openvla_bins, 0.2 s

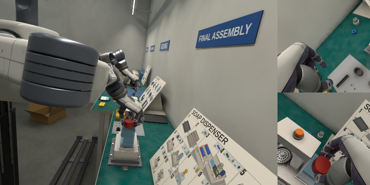R -39 126 672, -15 92 36, 97 7 23, 32, tips 15 22 124, 24 70 125, 6 69 125, -10 40 60, -21 40 54. L -50 1 948, -12 97 22, -97 -16 16, 16, tips 15 -25 124, 15 -69 125, 7 -43 75, -10 -40 67, -21 -39 60. Base. Camera 447, 12 -97 -22

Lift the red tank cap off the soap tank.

129 123 127 128 128 128 47 128 128 128 128 128 128 128 128 128 128 129 126 128 128 127 128 128 128 128 128 128 43 128 128 128 128 128 128 128 128 128 128 128 128 128 128 128 128 128 128
